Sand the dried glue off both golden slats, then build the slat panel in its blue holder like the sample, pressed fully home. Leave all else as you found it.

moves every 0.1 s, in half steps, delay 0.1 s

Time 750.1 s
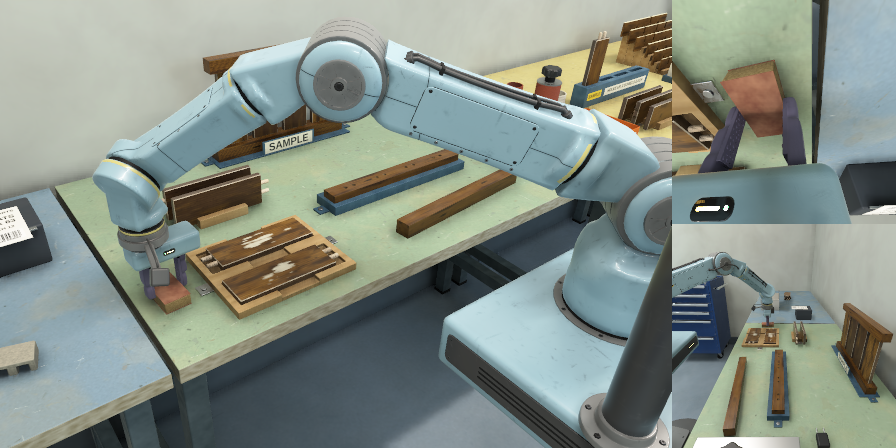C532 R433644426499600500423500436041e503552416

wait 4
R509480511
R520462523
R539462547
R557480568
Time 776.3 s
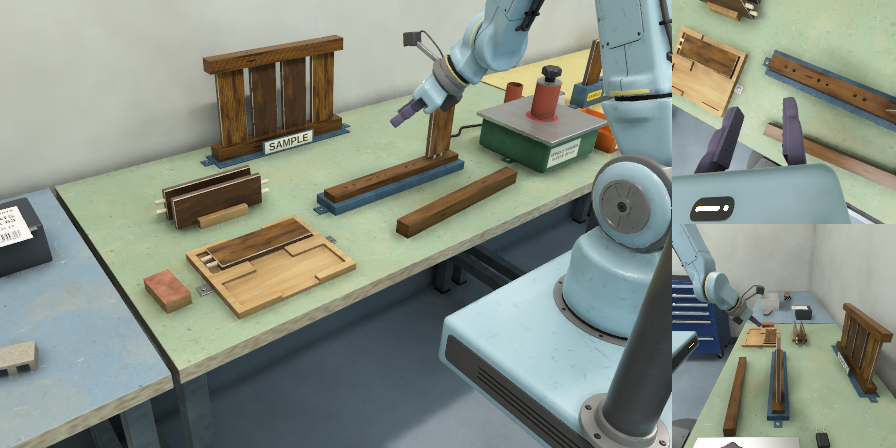C532 R526598497435574517528503596041e576494444

R405506457497472479500
R402510463499472480496
R400516469500472479500
R399520473498472477495
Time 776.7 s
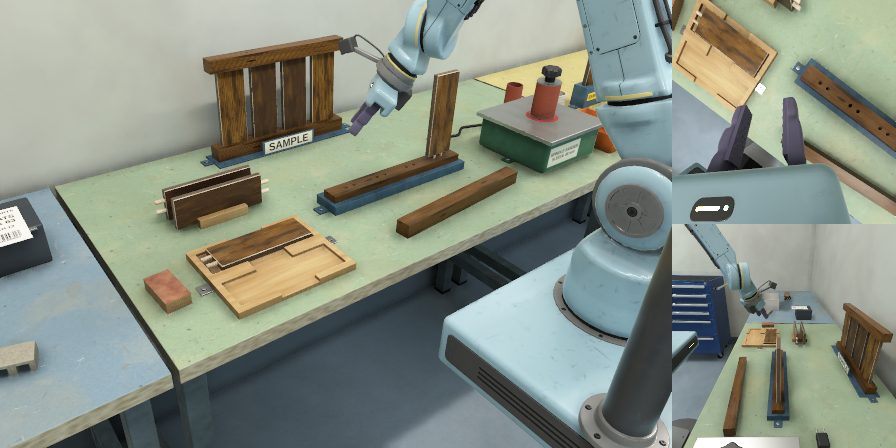C532 R507600489444583504509502600033e567496443

R402524479500472479500
R402526484501472480497
R403530490501474480500
R402534494503474479500
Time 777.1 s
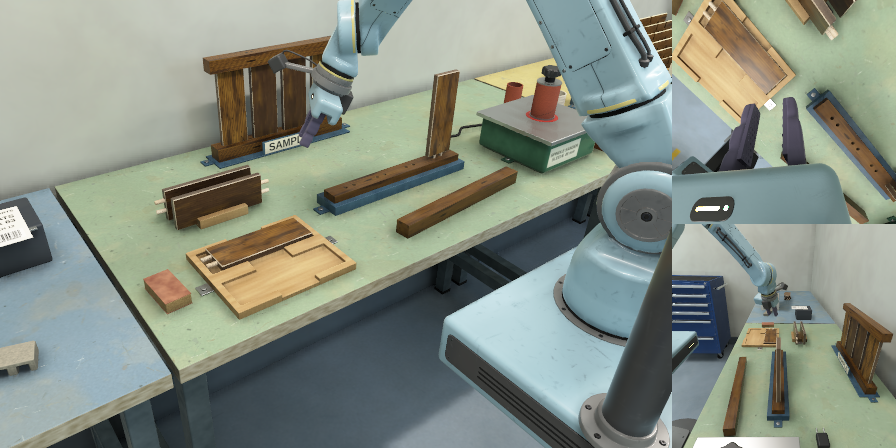C532 R485605484459591493488502599025e548505442

R403536498504474480500
R404538501506474481500
R415538506504476483500
R418538509506476484500
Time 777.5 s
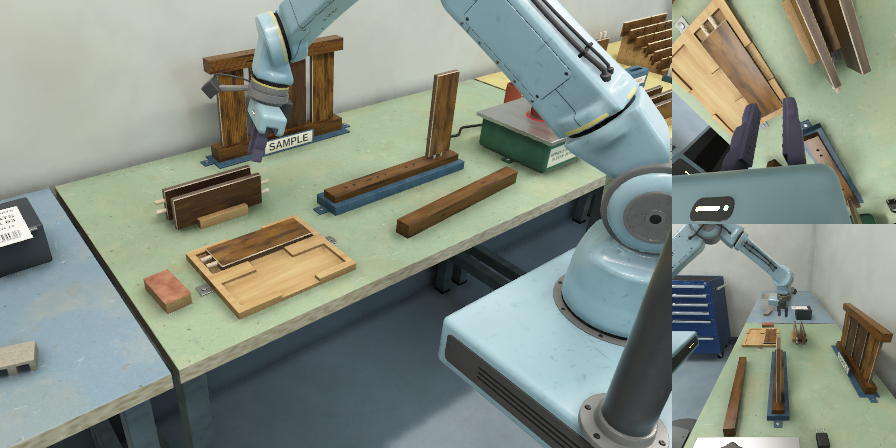C532 R463612484476596489469503595025e528522442

R429534512507478485500
R438532510509480487500
R444530513508480488500
R454530513510478488500
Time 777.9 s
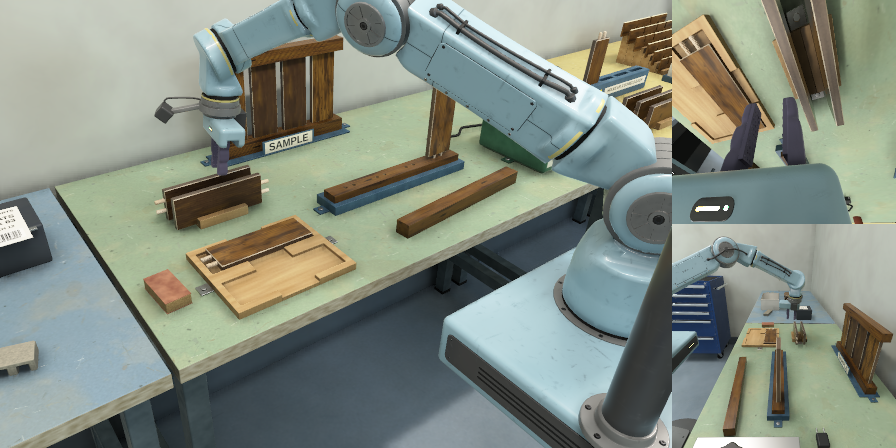C532 R446621486492599492452503587025e512549445

R464530514516478487500
R475518507512486492500
R490508502505494497500
hold
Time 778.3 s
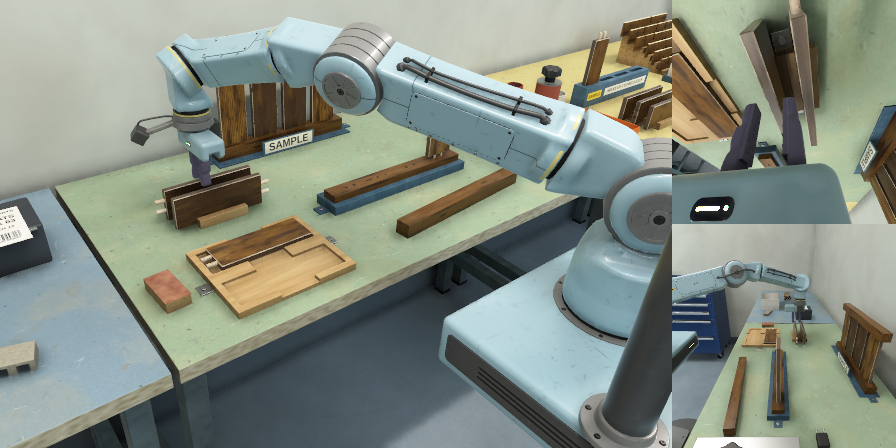C532 R439627488500600499441501581025e508563446

R500498500
hold
hold
R501512496
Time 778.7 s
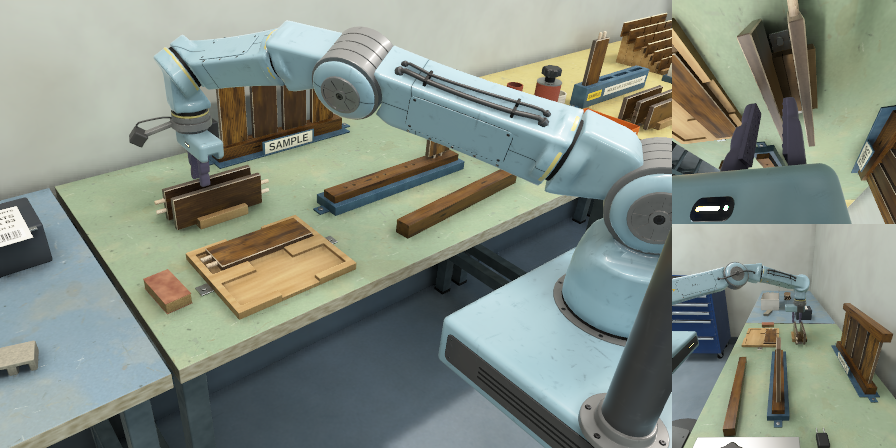C532 R439627488500600500441500580025e508563446

R502532491502500501500
R499544492
R498548496
R500546500
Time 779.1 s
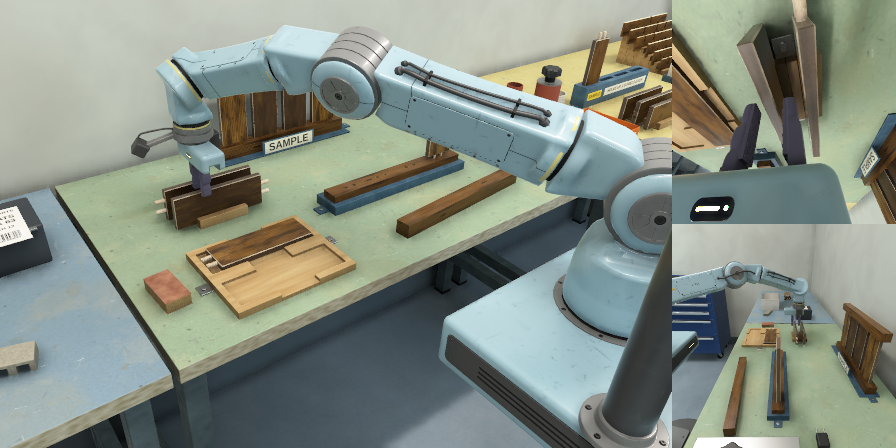C532 R440634487500600500441499580025e507564445

R500538500500500500489
R503520497
R507508492
R507500492500500500497
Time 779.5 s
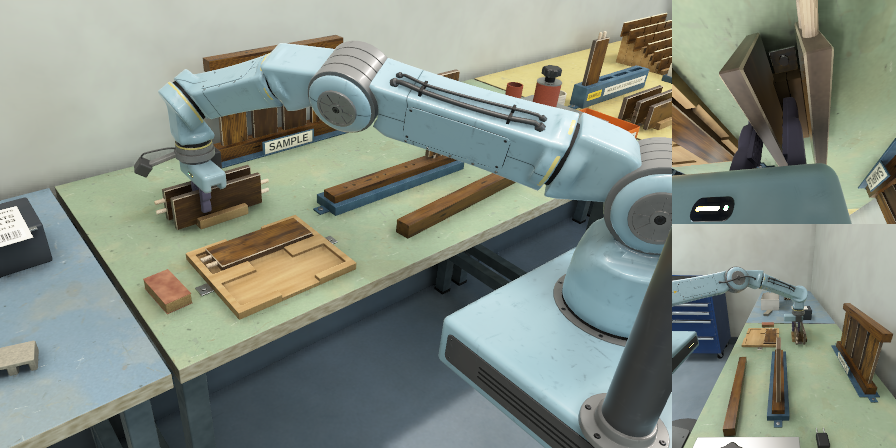C532 R440640487500600500441499580016e507567445

hold
hold
R500500500500500500487
hold
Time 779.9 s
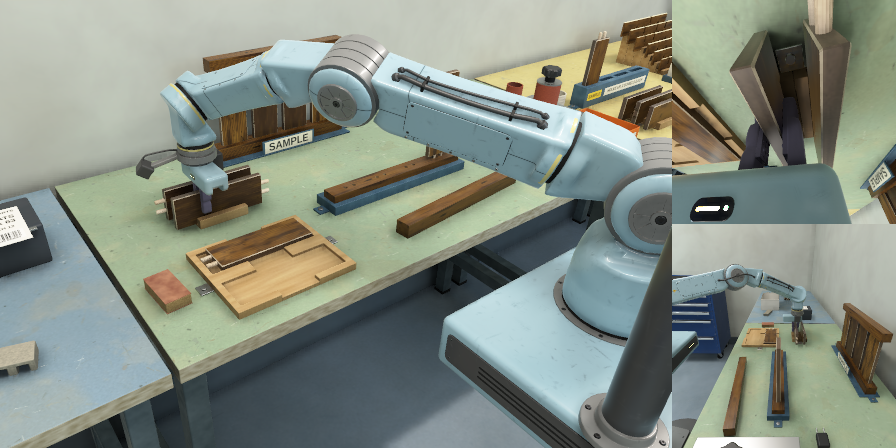C532 R441640486500600500441499580013e507565444

hold
hold
hold
hold
R499476502
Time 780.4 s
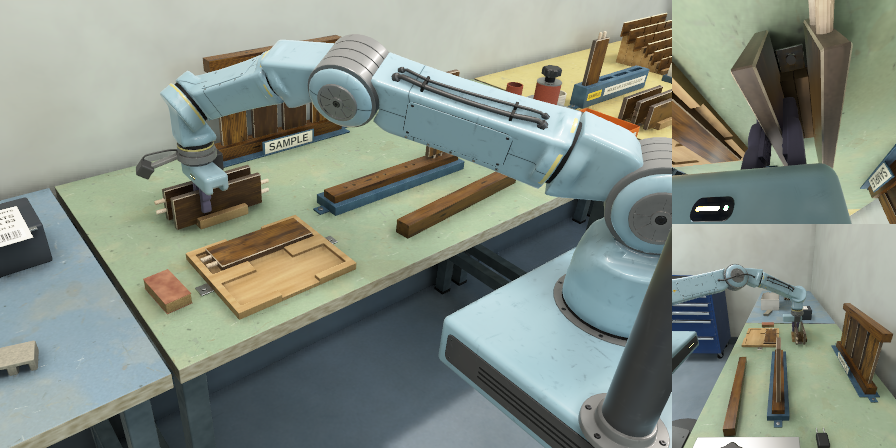C532 R441640485500600500441500580011e507565444

R502456501500498500500
R517450502493488496500
R536462505485478490500
R552470508481474486500
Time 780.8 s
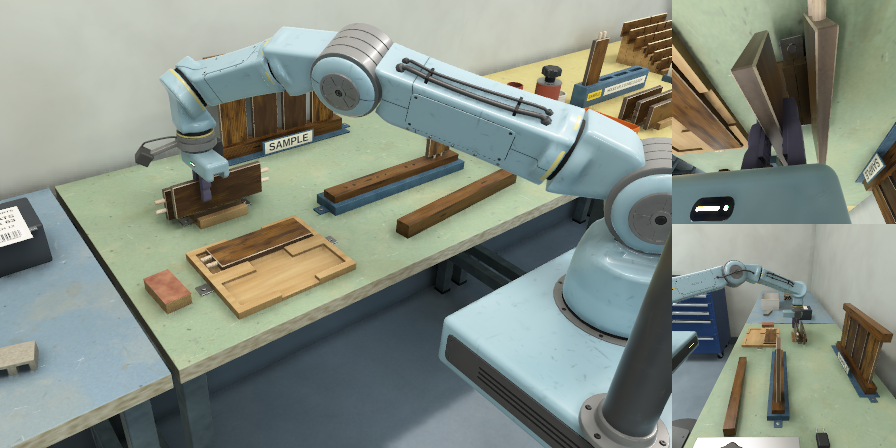C532 R442633486501600498437502578011e508560444

R560474507479472485500
R564476508480472483500
R566478512480472483500
R566478512479472482500
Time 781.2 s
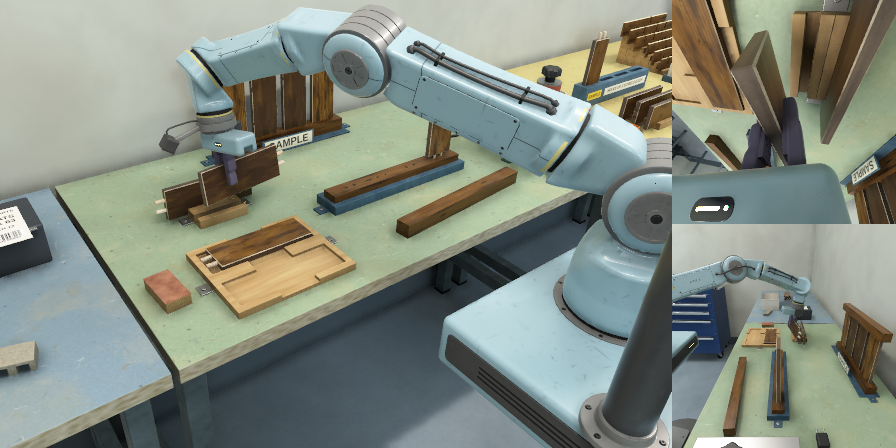C532 R454627488514598485424520562011e512555450

R565480514479472482500
R566480515480472483500
R565480517479474485500
R562480517479472485500
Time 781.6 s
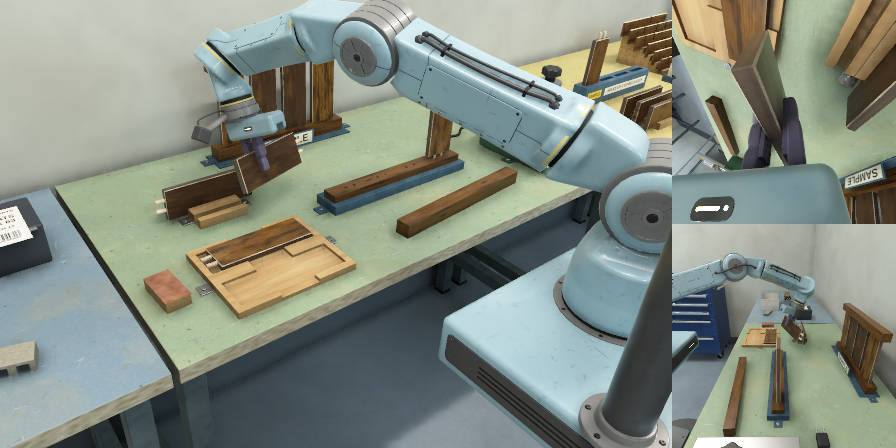C532 R469623491530592475417538541011e516553455

R561482518480472483500
R561482518480472483500
R561482521480472483500
R557484520480472483500
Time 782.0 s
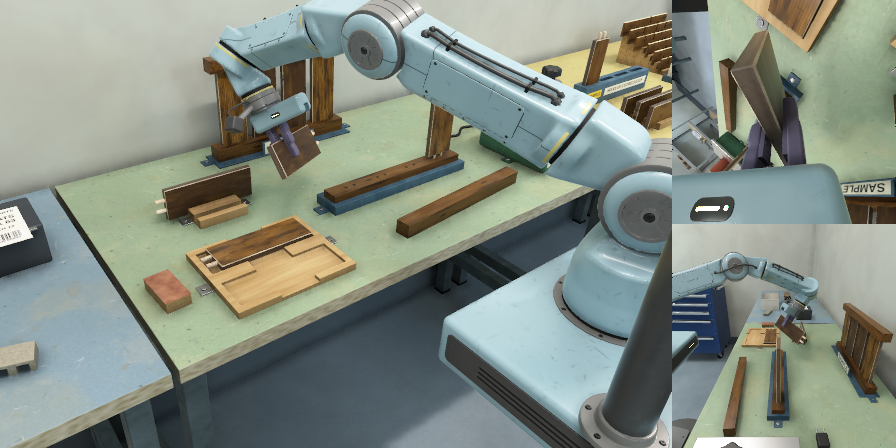C532 R484618495548582469417554513011e519553460

R554482520480472483500
R553482522480472483500
R551482523480472483500
R548484523482472484500
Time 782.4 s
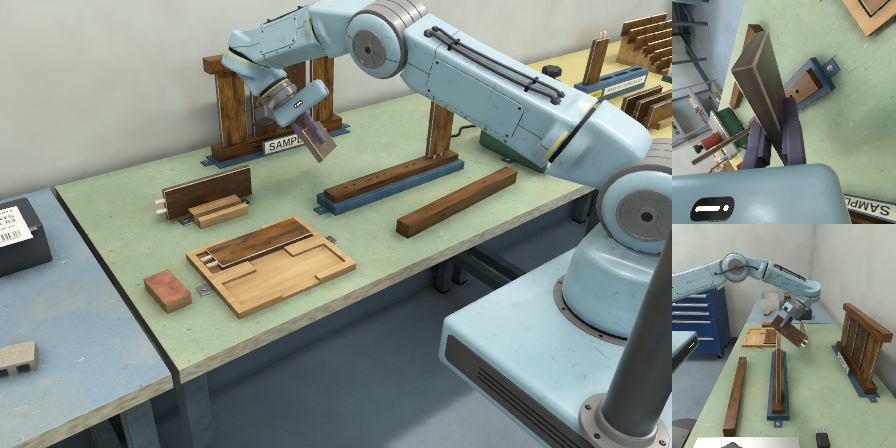C532 R496614500564570469424564487011e520554462

R548484523479472485500
R546484524479472485500
R544484525480472483500
R542484525480472483500
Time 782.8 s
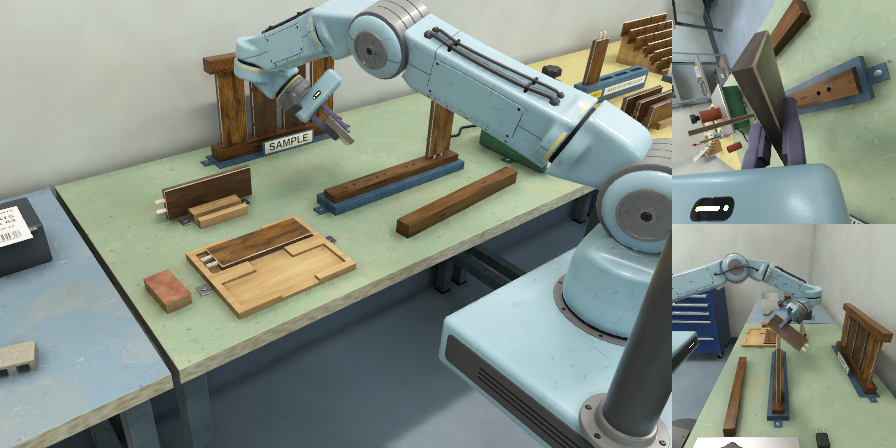C532 R505611505576559474435567464011e521554463

R539486526481472486500
R539486526481474486500
R537484527480474483500
R533486526480472483500
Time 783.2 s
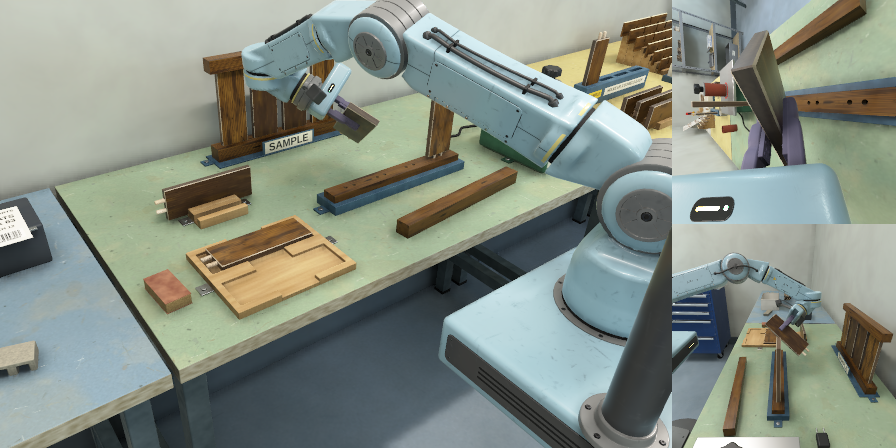C532 R514608510587546483453567442011e521554463

R530486526479472485500
R529486525481474486500
R527486526482472484500
R525488527480472483500
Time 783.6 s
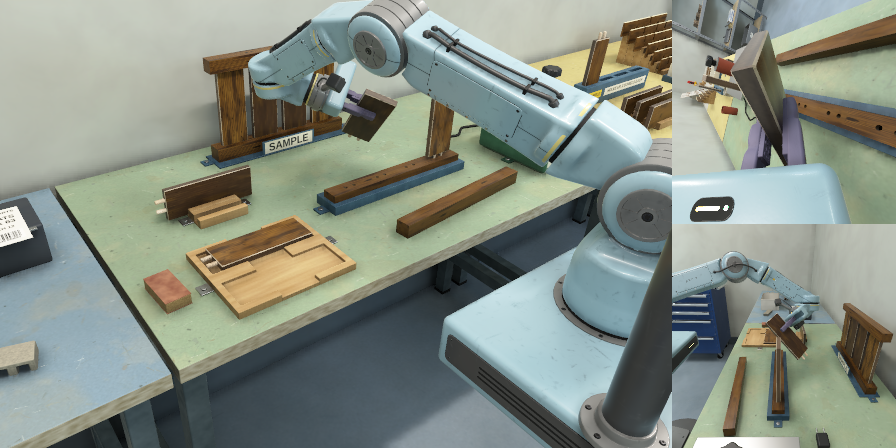C532 R521605516594533495475561425011e520553462

R525488527479474485500
R525490527479474485500
R520488525480474483500
R516490524482474484500
